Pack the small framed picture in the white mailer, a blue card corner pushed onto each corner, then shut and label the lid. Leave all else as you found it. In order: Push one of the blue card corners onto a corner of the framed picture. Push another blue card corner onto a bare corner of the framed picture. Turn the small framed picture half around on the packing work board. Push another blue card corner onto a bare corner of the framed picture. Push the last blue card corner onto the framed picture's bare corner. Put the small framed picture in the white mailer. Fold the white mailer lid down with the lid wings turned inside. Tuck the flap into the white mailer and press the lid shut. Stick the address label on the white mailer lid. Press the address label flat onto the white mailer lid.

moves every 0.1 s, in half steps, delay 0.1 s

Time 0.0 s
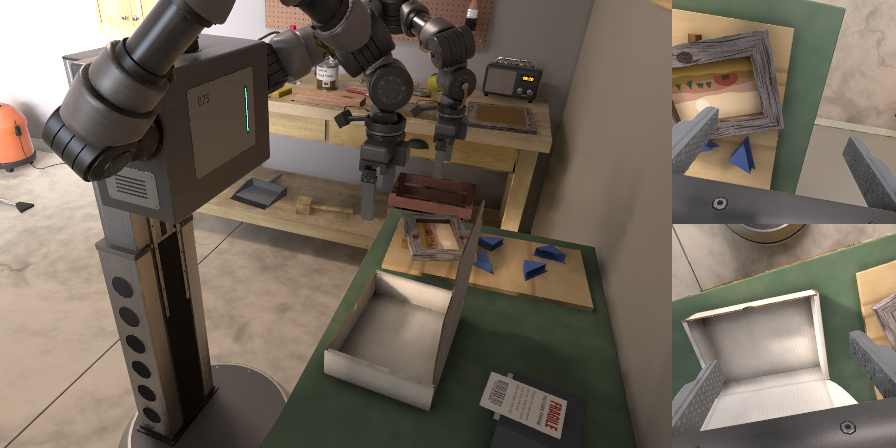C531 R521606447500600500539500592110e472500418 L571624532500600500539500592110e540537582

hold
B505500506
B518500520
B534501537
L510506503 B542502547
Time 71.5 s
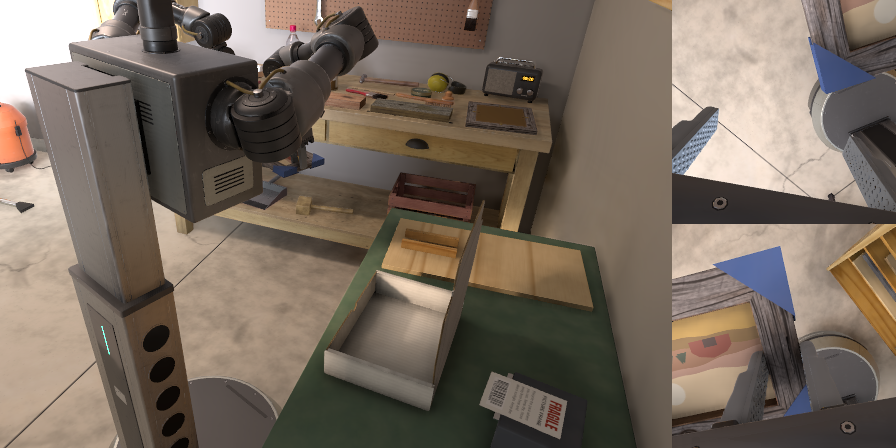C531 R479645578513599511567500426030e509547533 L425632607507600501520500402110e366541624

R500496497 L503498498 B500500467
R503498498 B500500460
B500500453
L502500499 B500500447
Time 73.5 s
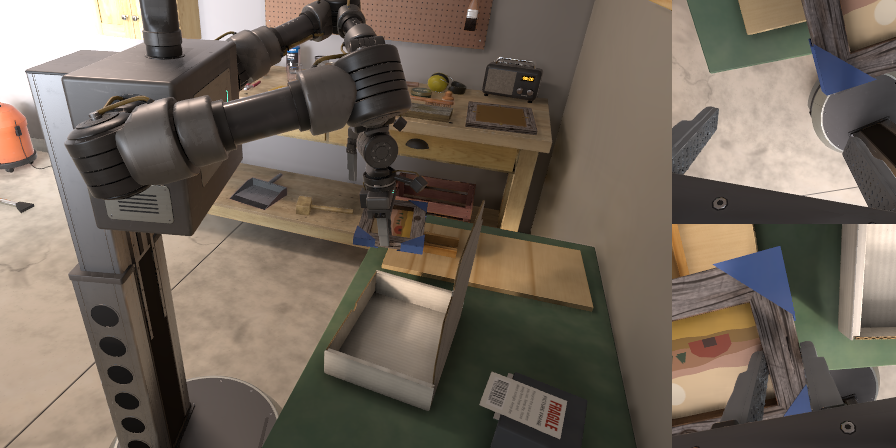C531 R532645475517599496475500403030e511547425 L527632537505600495429500430110e509541595

B499499435
B499499442
B499499447
B499499452
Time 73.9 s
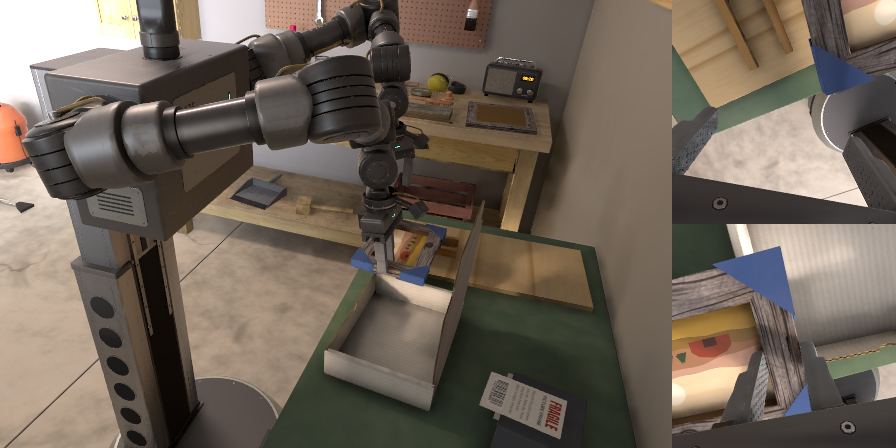C531 R529645451515599493456500410030e499547407 L536632513504600495417500445110e530541573

L500500503 B500499460
B500499467
R500498503 B500499475
B499499483
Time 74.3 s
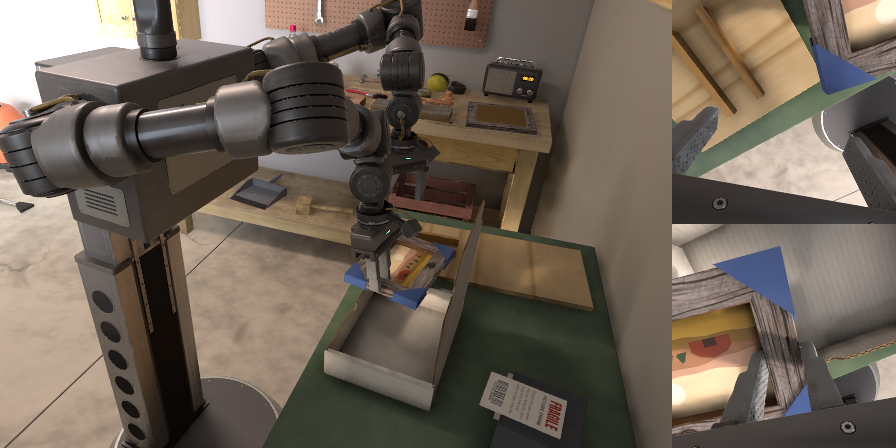C531 R525645437514599491445500416030e489547396 L540632497503600494410500456110e541541558

R501498504 L498498504 B499499491
hold
hold
hold
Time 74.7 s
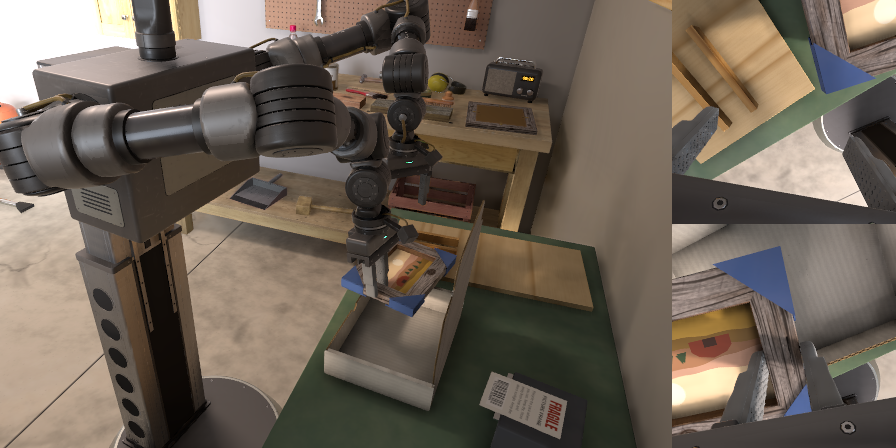C531 R523645434514598490442500418030e486547394 L540632493503600494409500459110e543541554

R500498500
hold
hold
R499498486502498499500 L511496495500496500500 B500500500
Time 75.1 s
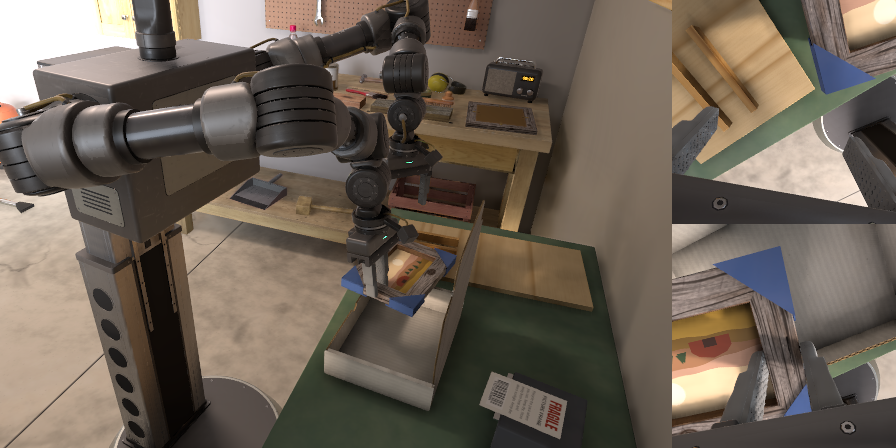C531 R523645434514599490443500418030e486547394 L540632493503600494409500459110e543541554

R500498466502494499500 L529492486498490501500
R499500434503488498500 L556484472498482501500
R499504407503484498500 L579478460496474501500
R500510394503482498500 L596472452496468501500
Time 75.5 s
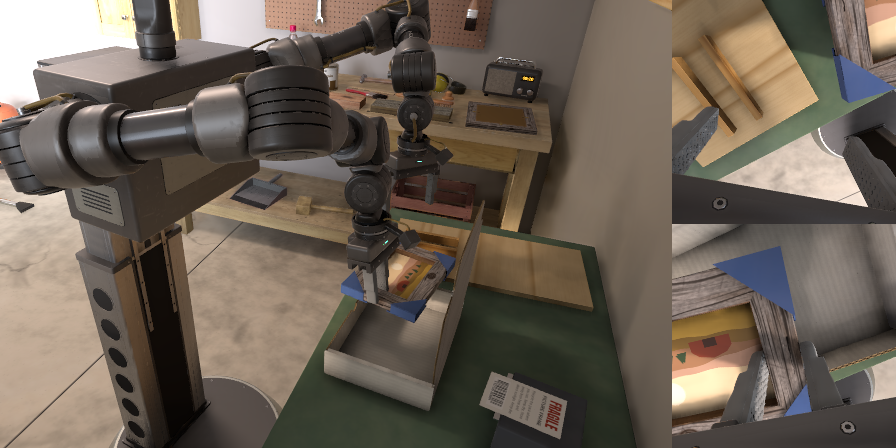C531 R523645427515598491447501415030e484547387 L547630491503600493412499452110e543541552

R499514397503484498500 L606470448496464501500e508488450
R500512426503488498500 L604470449496466501500e507486438
R499508454502492499500 L600468450494466499500
R500502483 L584470452494468499500
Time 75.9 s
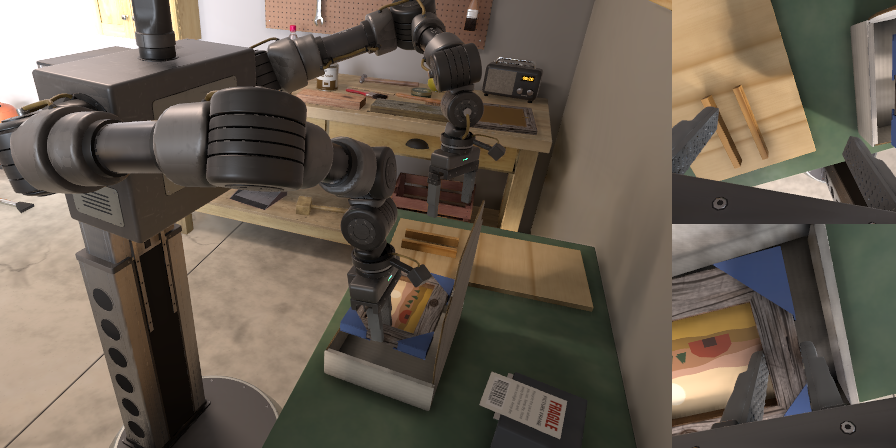C531 R523648406517598495457503410030e478548369 L568624480503600491426496432110e545539542

L570470449496468501500
R498498501 L553466434496464501500
L534460418494460499500
L499460410496462501500
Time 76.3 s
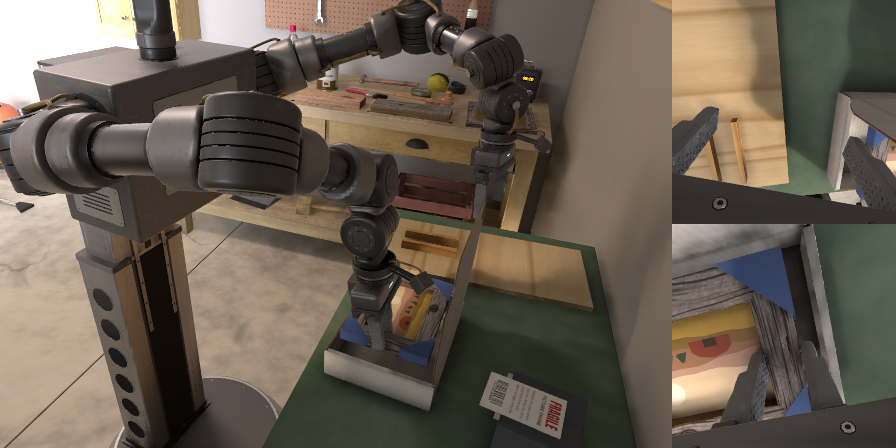C531 R523648404517598495458503409030e477549367 L583618469504599488445492417110e546538527

L467464417496468501500e486478443
L464474440496478501500e486474463
L475482466497488500500e489480478
L488492487498494501500
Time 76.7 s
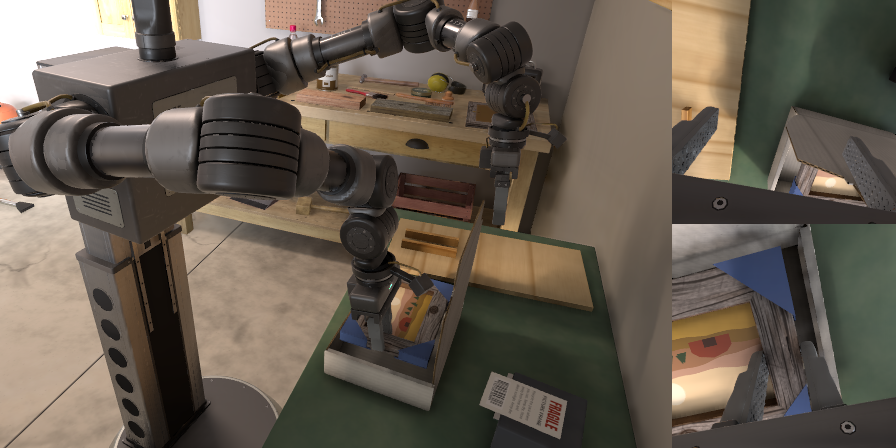C531 R523648404517598495458503409030e477548367 L580610451507599486467489406110e544534514

L498498497
hold
hold
hold
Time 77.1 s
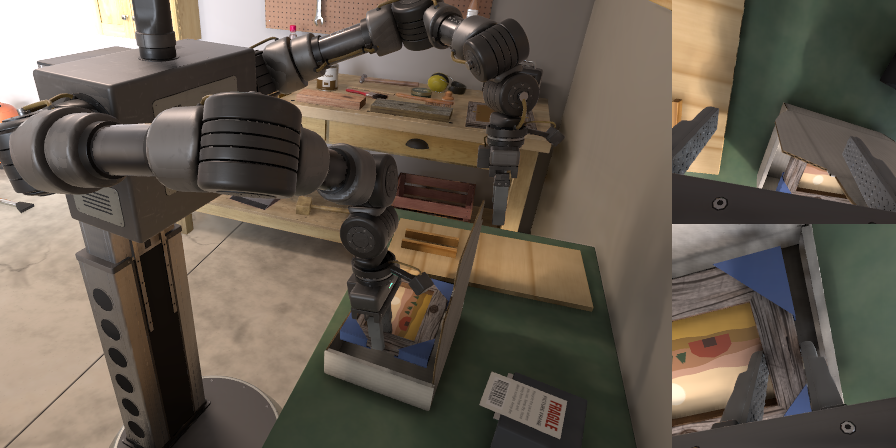C531 R523648404517598495458503409030e477549367 L579610450506599486469488406110e543533513

hold
L498500501
hold
hold
R498496501
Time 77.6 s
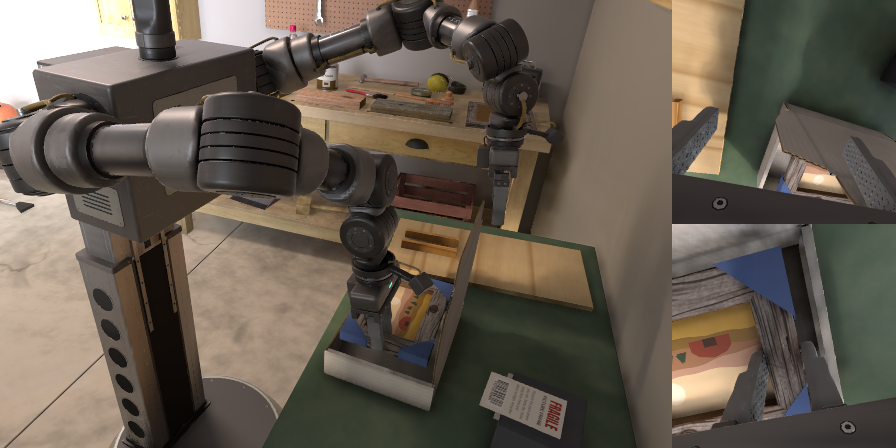C531 R523648404517598495458503409030e477548367 L579610450506599486469488406110e543534513

hold
hold
hold
R504508502
R507518503
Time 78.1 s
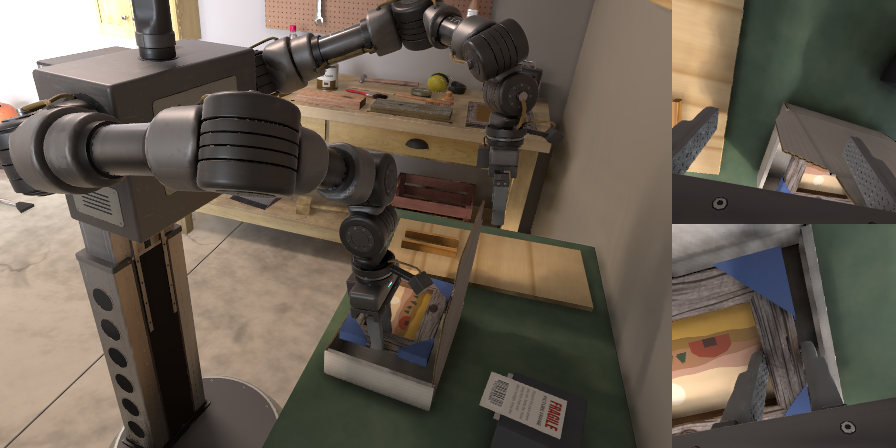C531 R523648404517598495458503409030e477548367 L579610450506599486469488406110e543534513

R508530501
R510538500
R506542501503500498500e509528506
R501542502e508530504
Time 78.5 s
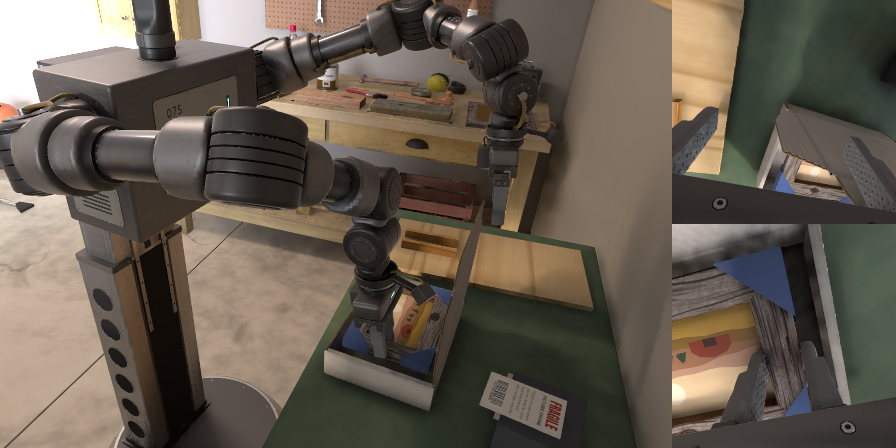C531 R525654404517598495458503409030e478553369 L579610450507599486469488406110e543534513

R498536501
R498528501
R500518500
R500512500500500500513
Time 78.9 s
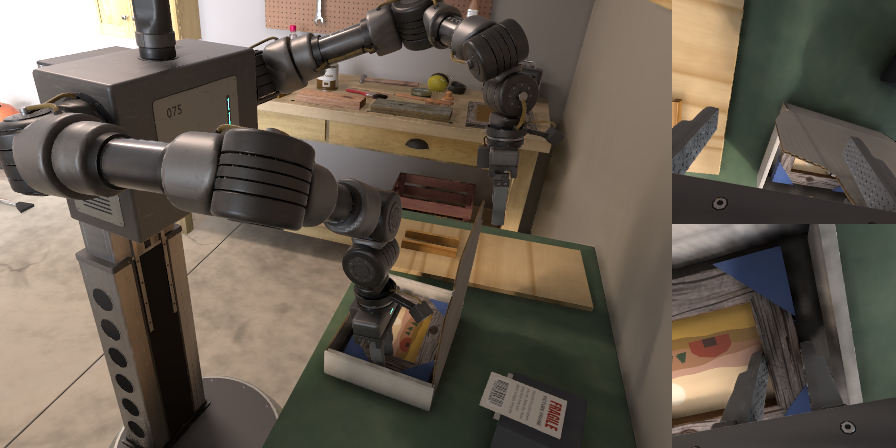C531 R525662404517598496458504409030e480559369 L579610450507599486469488406110e543533513

hold
hold
hold
hold
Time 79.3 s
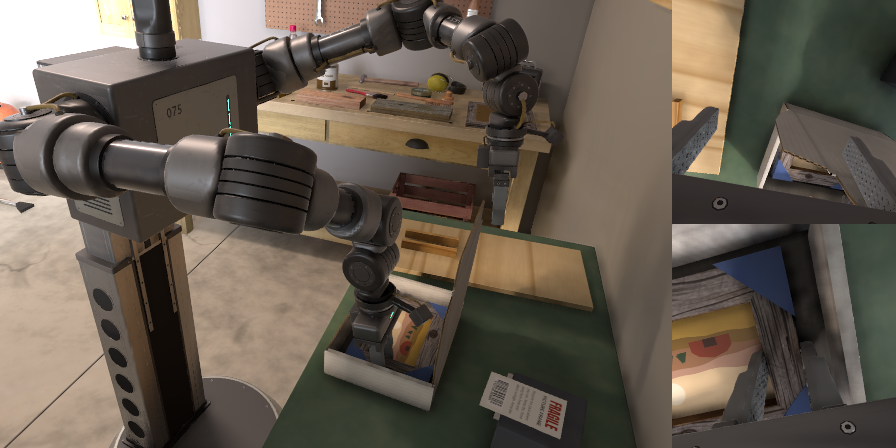C531 R525664404517598495458503409030e480560370 L579610450507599486469488406110e543533513

hold
hold
R500500500500500500500
hold
